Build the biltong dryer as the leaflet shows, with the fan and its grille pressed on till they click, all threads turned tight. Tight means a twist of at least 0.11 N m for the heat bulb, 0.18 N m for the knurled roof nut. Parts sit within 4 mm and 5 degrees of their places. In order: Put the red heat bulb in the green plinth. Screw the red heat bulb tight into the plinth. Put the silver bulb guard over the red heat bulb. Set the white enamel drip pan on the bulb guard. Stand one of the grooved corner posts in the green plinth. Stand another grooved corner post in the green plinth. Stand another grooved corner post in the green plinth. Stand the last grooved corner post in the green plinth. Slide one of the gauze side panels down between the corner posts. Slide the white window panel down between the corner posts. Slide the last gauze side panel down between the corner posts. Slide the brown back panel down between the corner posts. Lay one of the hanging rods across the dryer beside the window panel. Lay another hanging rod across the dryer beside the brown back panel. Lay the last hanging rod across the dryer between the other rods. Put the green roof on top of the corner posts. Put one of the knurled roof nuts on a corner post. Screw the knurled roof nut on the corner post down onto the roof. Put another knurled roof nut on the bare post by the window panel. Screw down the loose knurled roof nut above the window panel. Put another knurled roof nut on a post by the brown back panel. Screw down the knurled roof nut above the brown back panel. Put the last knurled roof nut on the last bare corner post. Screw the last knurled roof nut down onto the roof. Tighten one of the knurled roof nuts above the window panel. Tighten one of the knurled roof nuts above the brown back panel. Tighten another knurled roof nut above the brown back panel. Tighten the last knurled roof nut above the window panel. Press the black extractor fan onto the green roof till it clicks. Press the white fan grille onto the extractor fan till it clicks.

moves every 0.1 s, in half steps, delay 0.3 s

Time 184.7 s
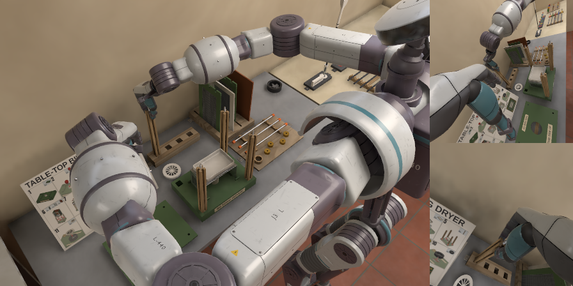C549 R436745504500600500433500575009t521536654i523576656m508554593e561677525 L440703413500600500494500400119t522514652i530370654m506370654e492636291

Rm500500496
Rm500500496
R500498500m500500496
R500496500
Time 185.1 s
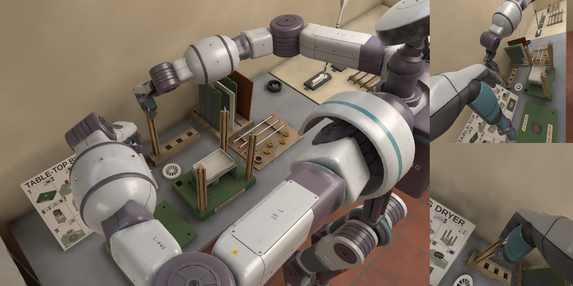C549 R436745504500600500433500575007t521537653i524574655m508554588e561677525 L440703413500600500494500400119t522514652i530370654m506370654e492636291

R500492500m500500496
R500488500
R500480500m500501497
R500472500
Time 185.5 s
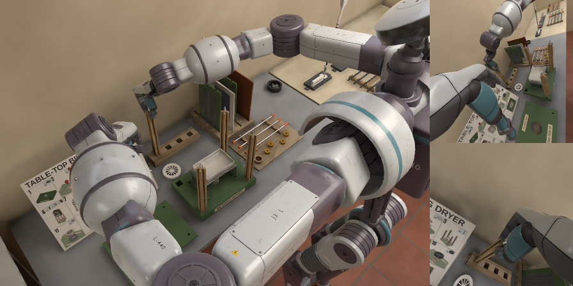C549 R436745504500600500433500575007t521537653i524574655m509554583e561677525 L440703413500600500494500400119t522514652i530370654m506370654e492636291

R501462498
R503456497
R506452491e500470506
R510450486e500468506
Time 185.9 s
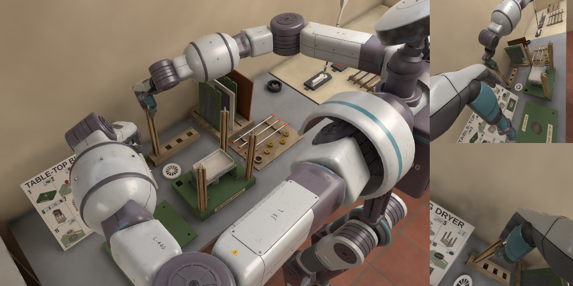C549 R436741504500600500433500575007t521537653i524574655m509555580e562675526 L440703413500600500494500400119t522514652i530370654m506370654e492636291

R516454477500502500500e500472506
R521460466
R531468454501504498500
R540472440501504498500
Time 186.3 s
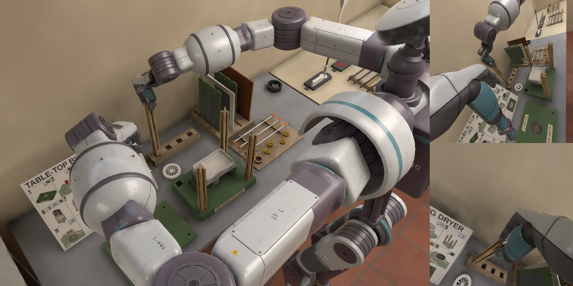C549 R437732503500600500433500575007t521537653i524574655m509555579e562670527 L440703413500600500494500400119t522514652i530370654m506370654e492636291

R548480428500506500500e499490502
R552486420498506499500e496492499
R555492417499506498500e492498492
R553496417501506498500e491504487
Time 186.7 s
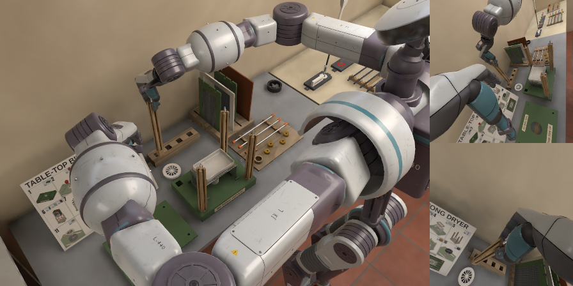C549 R443725494500600501435500576007t521537653i524574655m509555579e562667529 L440703413500600500494500400119t522514652i530370654m506370654e492636291

R549504424501506498500e488506484
R540508434e488508484
R530512448499504498500e488510484
R521514460
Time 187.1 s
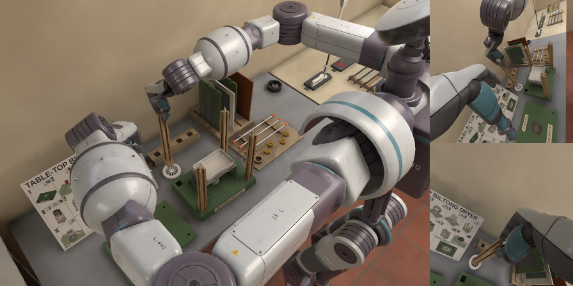C549 R453723478499600500438499579007t520537653i524574655m509555579e562666528 L440703413500600500494500400119t522514652i530370654m506370654e492636291

R515518475
R508520484t504521494m500501499
R504518493501502498500
R501516498
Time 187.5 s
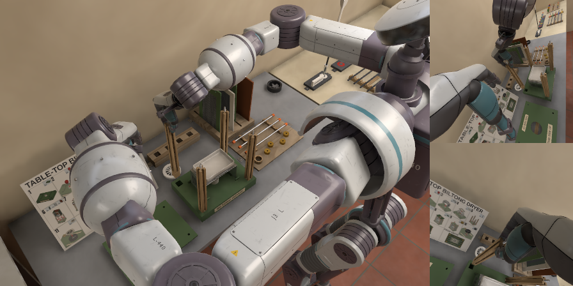C549 R460725466500600500441500581007t520537653i524574655m509555579e560668525 L440703413500600500494500400119t522514652i530370654m506370654e492636291

R500512500
hold
R501502498
hold
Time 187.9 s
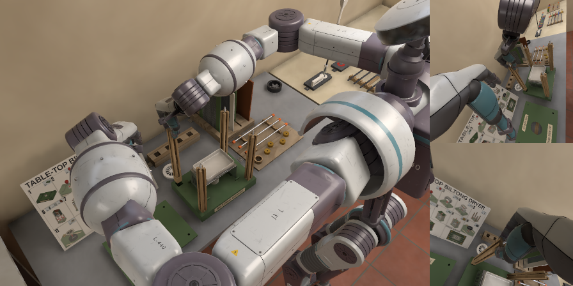C549 R461729464501600500441500581008t521537653i524574655m509556579e559671524 L440703413500600500494500400119t522514652i530370654m506370654e492636291

hold
R500500500
hold
hold
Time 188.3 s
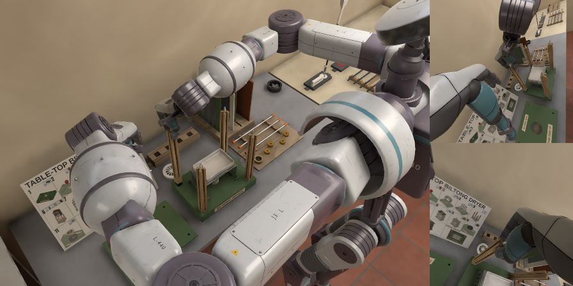C549 R461730464501600500441500581008t521537653i524574655m509556579e559671524 L440703413500600500494500400119t522514652i530370654m506370654e492636291

R499502502
R501506504
R501510504
R501512504
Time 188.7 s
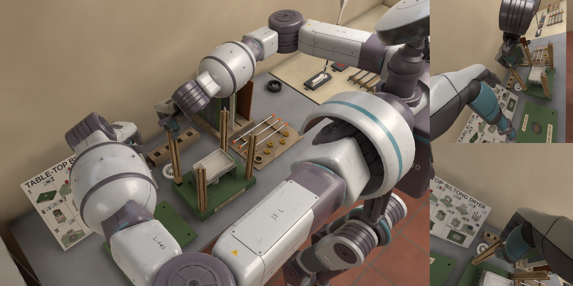C549 R461730464501600500441500581008t521537653i524574655m509556579e559671524 L440703413500600500494500400119t522514652i530370654m506370654e492636291

R501514502
R501514502
R501512502
R499510502
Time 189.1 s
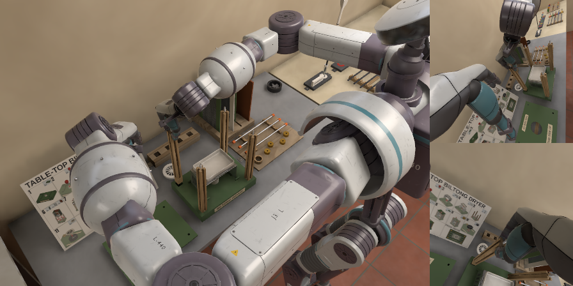C549 R461732465501600500441500581008t521537653i524574655m509556579e559672524 L440703413500600500494500400119t522514652i530370654m506370654e492636291

hold
hold
hold
hold
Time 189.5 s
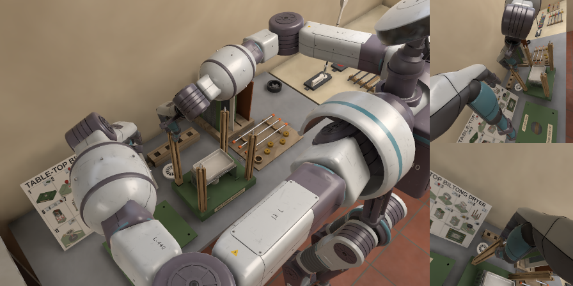C549 R462734465501600500441500581008t521537653i524574655m509556579e560674524 L440703413500600500494500400119t522514652i530370654m506370654e492636291

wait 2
R500502500
R500504500
R500506500
R500508500
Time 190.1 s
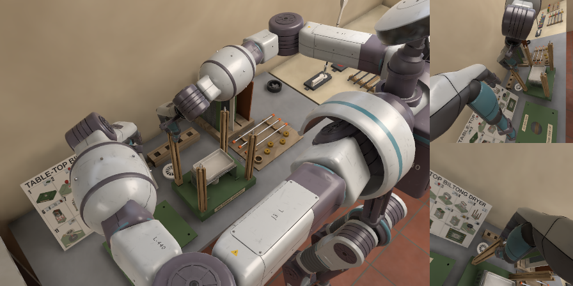C549 R462735465501600500441500581008t521537653i524574655m509556579e560674524 L440703413500600500494500400119t522514652i530370654m506370654e492636291

R500510500
R500510500e499498502
R500510500
R500510500
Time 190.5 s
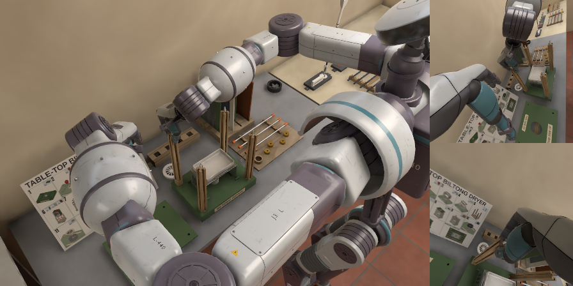C549 R461736465501600500441500581008t521537653i524574655m509556579e560675524 L440703413500600500494500400119t522514652i530370654m506370654e492636291

R500510500
R500510500
R502510501
R500510500
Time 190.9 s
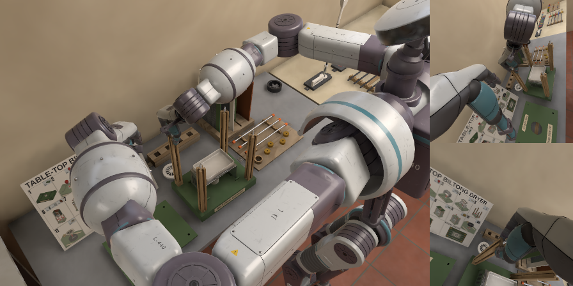C549 R461738465501600500441500581008t521537653i524574655m509556579e560675524 L440703413500600500494500400119t522514652i530370654m506370654e492636291

R500512500e504520499
R500512500e507530498
R502512501e509536498
R500510500e507526498
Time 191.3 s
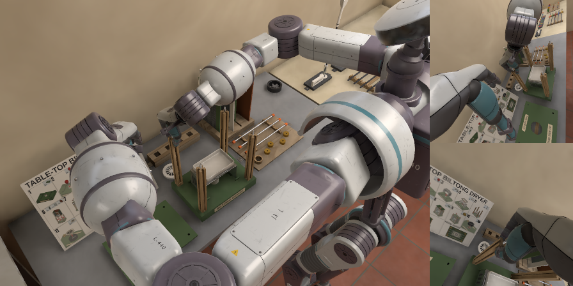C549 R461740465501600500441500581008t521537653i524574655m509556579e560676524 L440703413500600500494500400119t522514652i530370654m506370654e492636291

R500512500
R500510500
R500508500
R500508500
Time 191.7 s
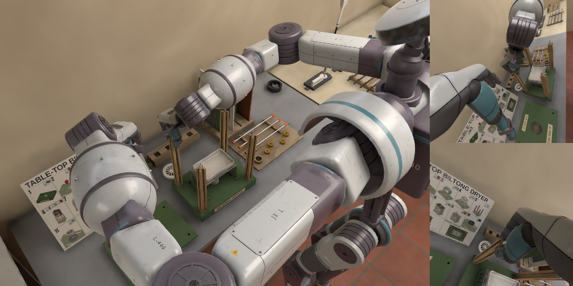C549 R462743465501600500441501581008t521537653i524574655m509556579e561683523 L440703413500600500494500400119t522514652i530370654m506370654e492636291

R500506500
hold
hold
hold
R498500499
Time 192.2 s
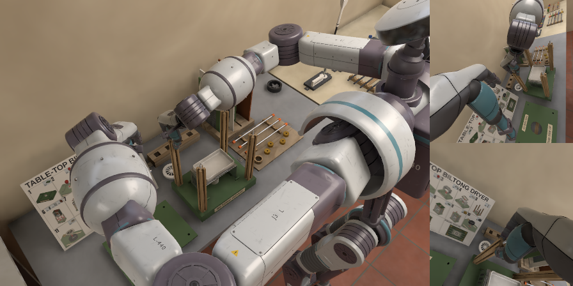C549 R462744465501600500441500581008t521537653i524574655m509556579e561684523 L440703413500600500494500400119t522514652i530370654m506370654e492636291

hold
hold
hold
hold
R500500500
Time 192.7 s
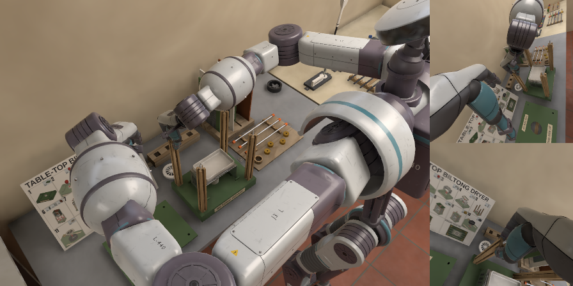C549 R461744465501600500441500581008t521537653i524574655m509556579e561684523 L440703413500600500494500400119t522514652i530370654m506370654e492636292

Rt505521494
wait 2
Rt503516496i502485495
Rt501505499i501495499
Rt500499500i500501500
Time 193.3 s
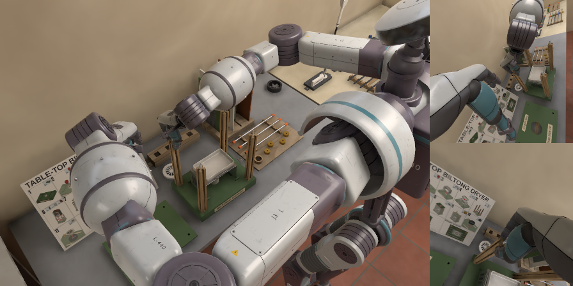C549 R461744465501600500441500581009t522536653i524575655m509556579e561684523 L440703413500600500494500400119t522514652i530370654m506370654e492636291

hold
Rt500499500
Ri500501500
Rt500497500i499503500
Rt501494499i499509499m500498503
Rt500491500i498511499m500499504
Rm500499509
Rt500497500
Rt500501500i500501500m500500508
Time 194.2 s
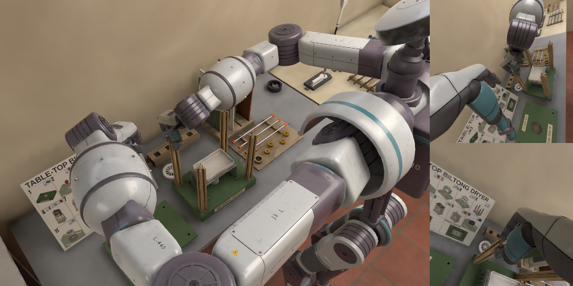C549 R461744465501600500441500581015t521532653i523580655m509555579e561684523 L440703413500600500494500400119t522514652i530370654m506370654e492636291

R500498500m500500506
R500490500m500500503
R502476501m500500502
R502454501
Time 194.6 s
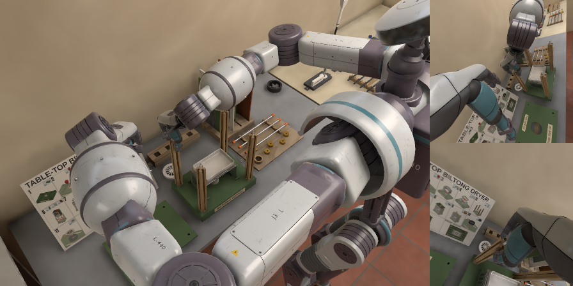C549 R461744465501600500441500581025t521527653i522588654m509554588e561684523 L440703413500600500494500400119t522514652i530370654m506370654e492636291

R500438500
R499440502e497466505
R500456500e497472505
R500478500500500500500
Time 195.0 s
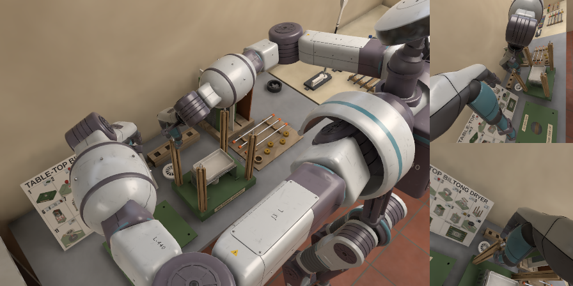C549 R462739465501600500441500581023t521528653i522588655m509554592e561682523 L440703413500600500494500400119t522514652i530370654m506370654e492636291

hold
hold
hold
hold
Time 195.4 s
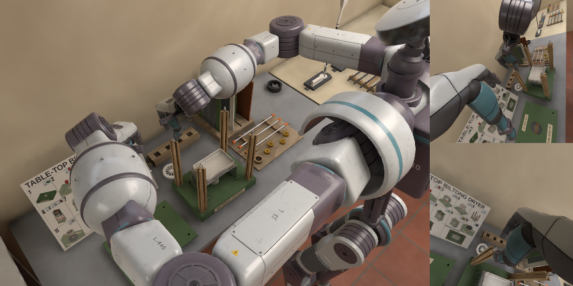C549 R462730465501600500441500581023t521528653i522588655m509554592e560677524 L440703413500600500494500400119t522514652i530370654m506370654e492636292

Rt500499500i500502500m500500501
Rt500490502i501512502m499502511
Rt500476502i501525502m498517541
Rt500466499i503533499m497553557
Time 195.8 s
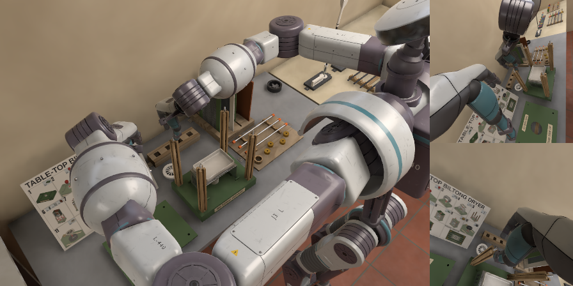C549 R462730465501600500441500581023t522528653i522588655m509554593e560677524 L440703413500600500494500400119t522514652i530370654m506370654e492636291

Rt500469497i505528497m498569547
Ri506517497m499557520
Rm500527502
Rm500511499
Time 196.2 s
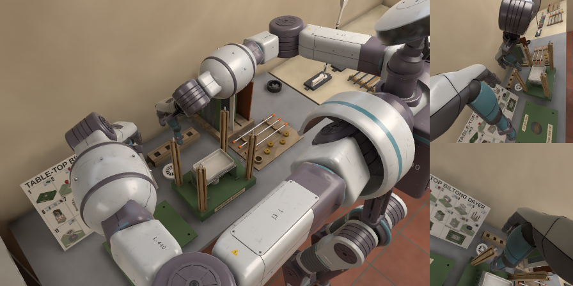C549 R461730465501600500441500581082t521500655i524619656m506585646e560677524 L440703413500600500494500400119t522514652i530370654m506370654e492636291

Ri501500500
Rt500499500
hold
R502494501500498500500t500507501i500497501m500496500
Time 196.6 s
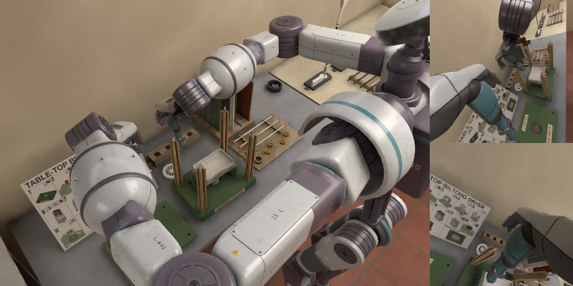C549 R462730465501600500441500581119t521487652i529630653m506628654e560677524 L440703413500600500494500400119t522514652i530370654m506370654e492636291

R507482504500496500500t500511501i500493501m500493500
R512480516500490500500t500514501i500490501m500490500
R518488534500482500500t500511501i500490500m500489500
R524500558500468500500i500491500m500489500
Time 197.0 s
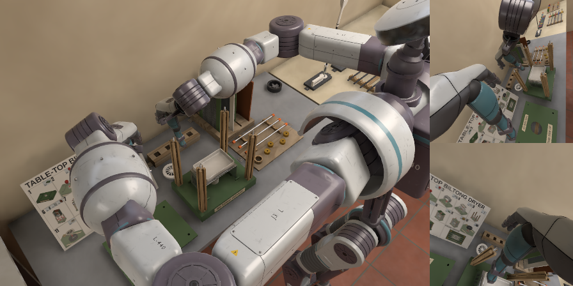C549 R462729465501600500441500580119t521489652i530628654m506628654e560677524 L440703413500600500494500400119t522514652i530370654m506370654e492636291

R532508583498454499500i500490500m500489500e589490587
R537514603498444499500t500500498i500490500m500489500e613490598
R541516612498440501500t500504499i500489500m500489500e626492597
R543516612498438501500t500508500i500489500m500489500e630496588
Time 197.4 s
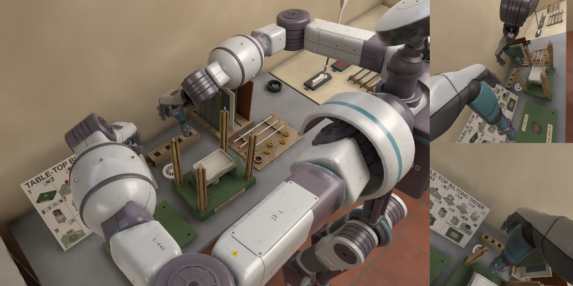C549 R466728473501600501428500570091t521503655i530615655m506614654e567675532 L440703413500600500494501400119t522514652i530370654m506370654e492636291

R543516612496438499500t500510500i500489500m500489500e629496575
R541514612496438499500t500511500i500489500m500489500e621492560
R541516612498438499500t500510500i500489500m500489500e612490548
R540520610498440499500t500510500i500489500m500489500e593480539
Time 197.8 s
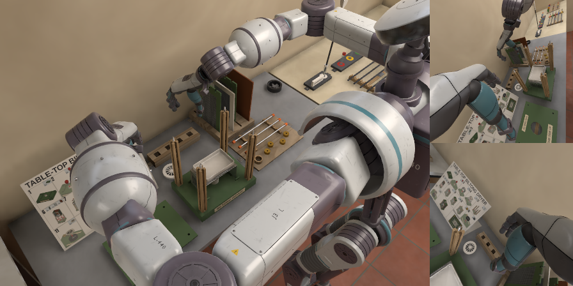C549 R474731495500600501406500534072t521508653i530601655m506600655e590673551 L440703413500600500494500400119t522514652i530370654m506370654e492636292

R537516603496444501500t500510500i500489500m500489500e575478530
R534512598496446501500t500510500i500494500m500495500
R533512595498448501500t500511500i500494500m500495500
R532512593498448499500t500511500i500496500m500497500
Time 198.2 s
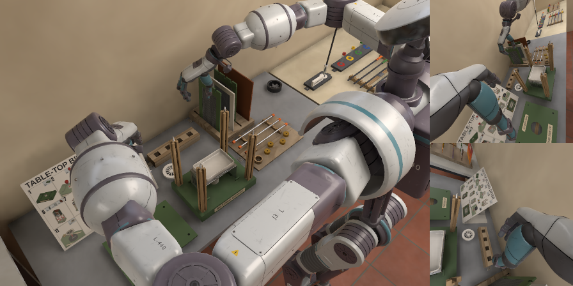C549 R482734517501600502400501492046t521521654i530587655m506586655e612670561 L440703413500600500494500400119t522514652i530370654m506370654e492636291

R533512593498448499500t500502499i500496499
R533512589498450499500t500501500i500499500
R526512575498458499500t500502500m500499500
R517508552498470499500t500503500i500499500
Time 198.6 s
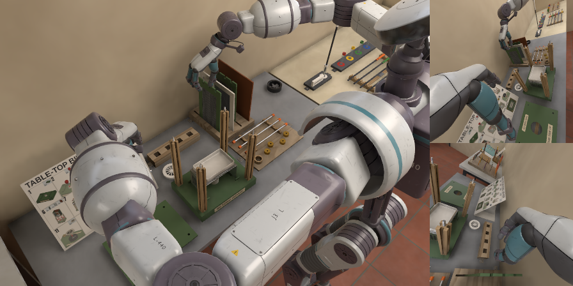C549 R489736536500600501410500457026t521533654i530579655m506580655e622671564 L440703413500600500494500400119t522514652i530370654m506370654e492636291

R509504529501482498500t501512498i500493498m500496499e490500497
Rt500502500i501500500m500500499
Rt500501500i500502500m500501500
Ri500504501
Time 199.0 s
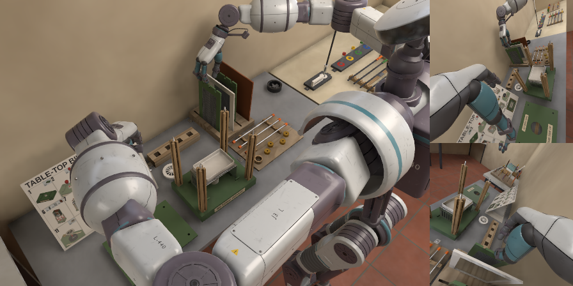C549 R493738550499600500424499435023t522535653i530578655m506579655e623677563 L440703413500600500494500400119t522514652i530370654m506370654e492636291

hold
hold
R498516501
R495534503
R495556505
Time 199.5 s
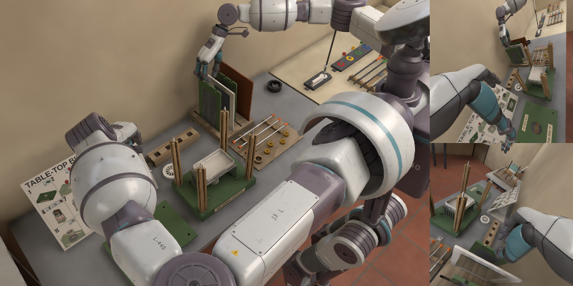C549 R494738551500600500425500434021t522538653i530579655m506579654e622677563 L440703413500600500494500400119t522514652i530370654m506370654e492636291

R495562505498502499500
R497556503e492524492
R499542502500500500500
R500518500
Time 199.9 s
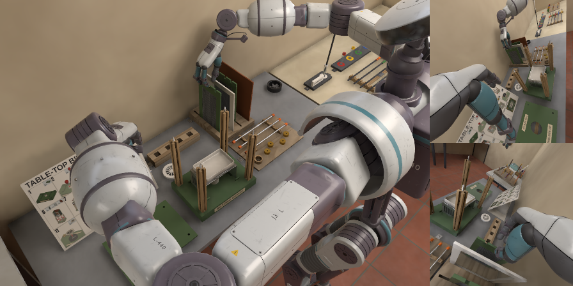C549 R493746551500600500425500434021t522538653i530579655m506579654e621680562 L440703413500600500494500400119t522514652i530370654m506370654e492636292

hold
hold
hold
hold
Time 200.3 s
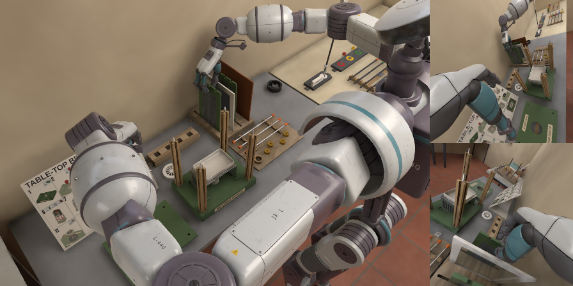C549 R493753552500600500425500434021t522538653i530579655m506579654e620684561 L440703413500600500494500400119t522514652i530370654m506370654e492636291

Rt500503500i500496500m500497500
Rt500505500i500495500m500495500
Ri500495500m500495500
Rt500504500i500495500m500495500
Rt500504500i500495500m500495500
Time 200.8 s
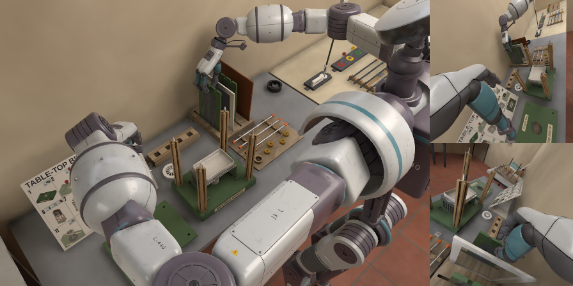C549 R493753552500600500425500434018t522539653i530577655m506577654e620684561 L440703413500600500494500400119t522514652i530370654m506370654e492636291

Ri500494500m500495500
Rt499504500i500494500m500495500
Rt499499500i500494500m500495500
Rt500504499i500497499m500499500
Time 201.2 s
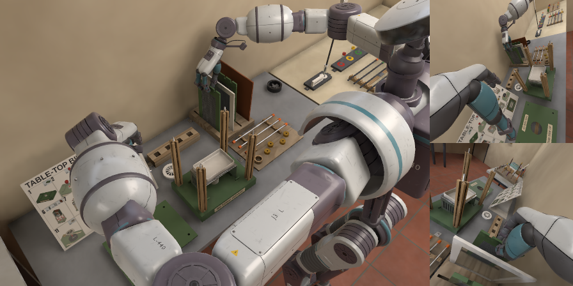C549 R493753552500600500425500434006t522544653i530571655m506571655e620684561 L440703413500600500494500400119t522514652i530370654m506370654e492636291

Rt501513496i500492497m500497498
Rt503523492i499488494m501496497
Rt503524491i499486493m501494496
Rt503524491i499484493m501492496
